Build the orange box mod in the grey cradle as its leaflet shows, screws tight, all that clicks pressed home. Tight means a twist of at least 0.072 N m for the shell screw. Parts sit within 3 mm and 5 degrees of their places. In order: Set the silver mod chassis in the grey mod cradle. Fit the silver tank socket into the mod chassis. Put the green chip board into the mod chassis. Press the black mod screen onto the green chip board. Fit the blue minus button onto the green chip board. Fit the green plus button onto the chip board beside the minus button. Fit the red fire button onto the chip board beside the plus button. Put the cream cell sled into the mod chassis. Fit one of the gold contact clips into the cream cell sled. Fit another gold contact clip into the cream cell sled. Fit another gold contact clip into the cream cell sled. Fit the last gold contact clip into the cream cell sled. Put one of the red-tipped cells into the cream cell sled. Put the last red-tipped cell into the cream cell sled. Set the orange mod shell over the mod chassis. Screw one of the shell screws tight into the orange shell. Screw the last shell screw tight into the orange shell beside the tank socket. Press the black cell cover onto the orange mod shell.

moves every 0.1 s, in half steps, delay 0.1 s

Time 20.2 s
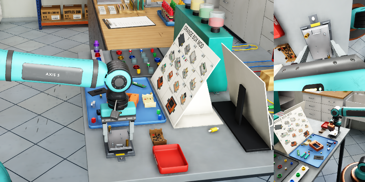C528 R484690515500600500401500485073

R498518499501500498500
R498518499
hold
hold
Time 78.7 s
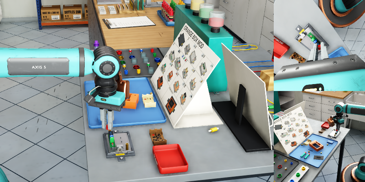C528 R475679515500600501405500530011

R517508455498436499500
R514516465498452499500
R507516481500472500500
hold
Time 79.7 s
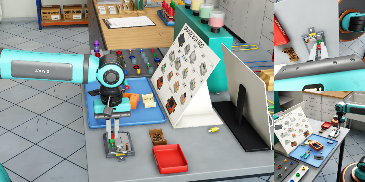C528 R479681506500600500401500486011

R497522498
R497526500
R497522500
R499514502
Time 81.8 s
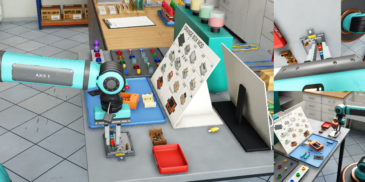C528 R479687505500600500401500486017

hold
hold
R499474504500502500500
R502454514502506501540
R513450538502520501540
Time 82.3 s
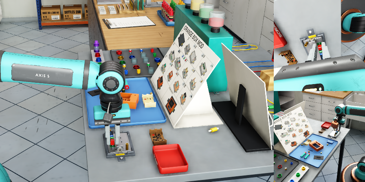C528 R479685506500600500401500486018

R523464566503534500540
R535482595503552500534
R542492616506564499500
R548498628506570499500
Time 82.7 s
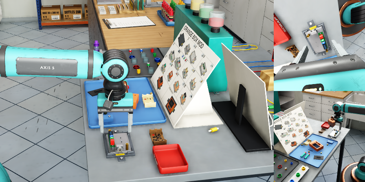C528 R483679517500600501400500507085

R550498635506572499500
R550498638504572498500
R550500638505574496500
R549500636505574496500
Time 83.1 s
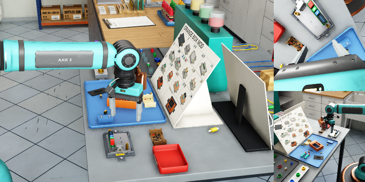C528 R492679539502600503412500547085

R550500635506574495500
R550498635505574496500
R551498633504574495500
R550498632504572495500
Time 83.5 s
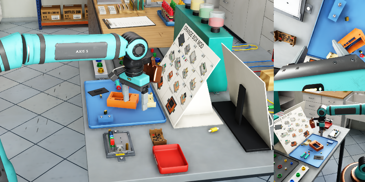C528 R501679561505600503439500579085

R549500629504570495500
R543500614504562495500
R536504594504552495500
R524514567502538497500
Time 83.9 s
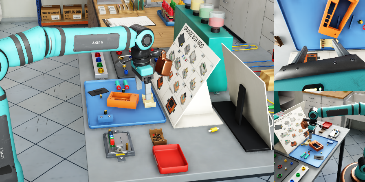C528 R508679580508600502470501596085

R514526541501524498500
R507524521501512498500
hold
hold
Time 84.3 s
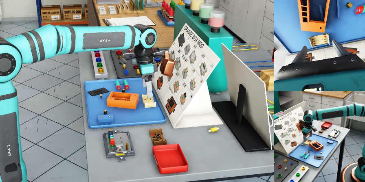C528 R512683589510600501488500599085

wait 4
R498496496
hold
hold
hold
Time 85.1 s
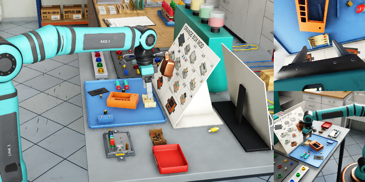C528 R512683589510599501488500599085

R500514497
R500528497
R500540497
R497540498
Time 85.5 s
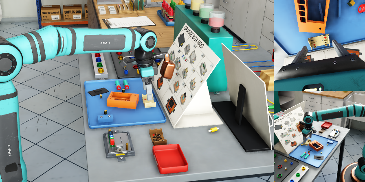C528 R512686589510599501488500599085

R497534498
R498522499
R498512499
hold
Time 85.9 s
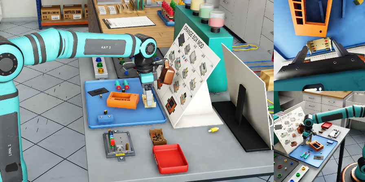C528 R512692589510599501488500599085

hold
R498498496500500500460
R500496497500500500460
R500496497500500500460
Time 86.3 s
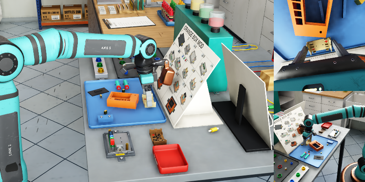C528 R512693589510599501488500599075

R498496499500500500490
R497498498500500500490
R497498498500500500490
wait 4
R498470499
R498444496
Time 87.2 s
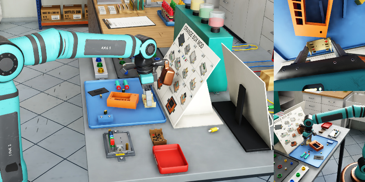C528 R512692589510599501488500599075

R494428485
R488432470
R478452443
R468472417
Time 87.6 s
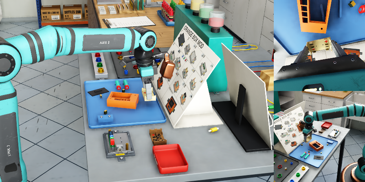C528 R511682586510599501488500599075

R458488394
R453494381
R451496376498498499500
R451498374
